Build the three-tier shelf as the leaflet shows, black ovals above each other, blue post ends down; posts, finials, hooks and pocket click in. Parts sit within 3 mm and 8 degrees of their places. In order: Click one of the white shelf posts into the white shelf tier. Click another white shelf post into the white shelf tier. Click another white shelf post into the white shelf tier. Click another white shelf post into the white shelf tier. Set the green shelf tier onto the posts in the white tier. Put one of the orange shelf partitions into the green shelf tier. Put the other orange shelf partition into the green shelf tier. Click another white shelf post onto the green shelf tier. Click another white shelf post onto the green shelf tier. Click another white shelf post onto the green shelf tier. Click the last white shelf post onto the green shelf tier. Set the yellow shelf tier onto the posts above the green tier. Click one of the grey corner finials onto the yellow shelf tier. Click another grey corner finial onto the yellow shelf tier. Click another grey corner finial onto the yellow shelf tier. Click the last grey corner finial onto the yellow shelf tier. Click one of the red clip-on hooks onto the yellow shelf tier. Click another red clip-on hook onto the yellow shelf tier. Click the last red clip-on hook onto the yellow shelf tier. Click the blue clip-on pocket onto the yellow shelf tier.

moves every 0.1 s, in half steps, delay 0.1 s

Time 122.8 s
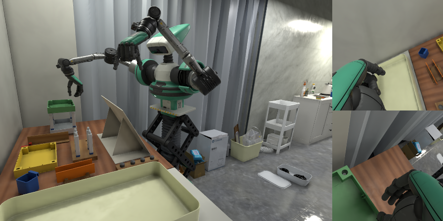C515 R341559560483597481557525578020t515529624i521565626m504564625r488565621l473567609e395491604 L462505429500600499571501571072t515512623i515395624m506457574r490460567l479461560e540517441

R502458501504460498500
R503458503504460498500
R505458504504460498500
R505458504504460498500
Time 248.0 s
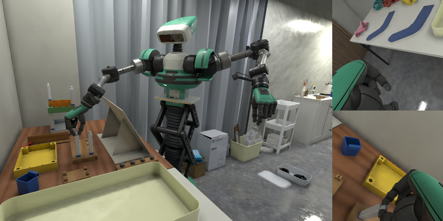C515 R395585451501600500412501452001t515534624i516555625m506544572r490540563l479539557e409521548 L592553426500600500510500599011t515472624i516435625m506457574r490459566l479461560e631476521

Rt502513496m500500497r500500497
Rt502514496m500500497r500501497l500500498
Rm500500497l500500498
R500496500m500500497r500501497l500500498
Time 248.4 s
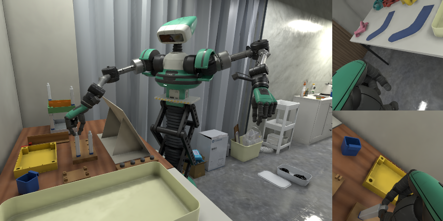C515 R395585451501600500412501452001t515534624i516555625m506544568r490540560l479540554e409521548 L592553426500600500510500599011t515472624i516435625m506457574r490459566l479461560e631476521

R500478500m500500497l500501498
R498454501500502500500
R493426507500506500500m500501498r500501499
R485408513502508499500
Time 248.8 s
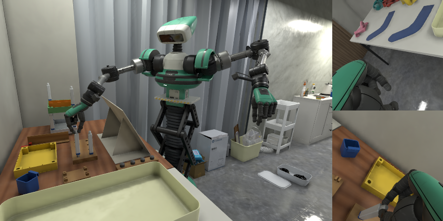C515 R395581451501600500412501452000t515534624i516555625m506544565r490541557l478541552e409520548 L592553426500600500510500599011t515472624i516435625m506457574r490459566l479461560e631476521

R470400523502512499500
R458402534500514500500m500500499r499501499l500501499
R445412547500516500500
R438420554500516500500
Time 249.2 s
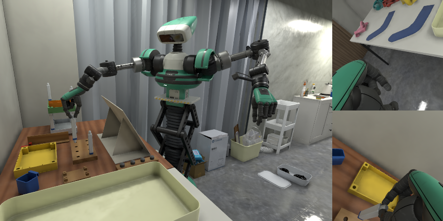C515 R391564455501600501409501458001t515534624i516555625m506545564r490542557l478541552e405512552 L592553426500600500510500599011t515472624i516435625m506457574r490459566l479461560e631476521

R432430563502518499500
R431436569502520499500
R430444574500520500500
R432450578500520500500
